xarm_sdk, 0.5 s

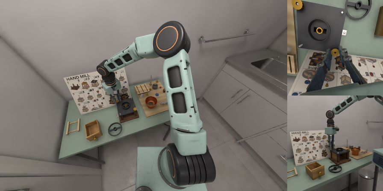R 424 333 119, -1 0 -100, -69 72 0, 24. Base. Camera -3 135 690, 64 0 -77, 0 -100 0
arm.set_servo_cartesian([423.9, 332.7, 118.6, 179.7, -0.2, -136.3])
arm.set_gripper_position(145)
base.move(0.0, 0.0, 0.0)

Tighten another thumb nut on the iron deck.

arm.set_servo_cartesian([423.8, 333.7, 118.5, 180.2, -0.2, -196.8])
arm.set_gripper_position(2)
base.move(-0.1, 0.1, 0.0)
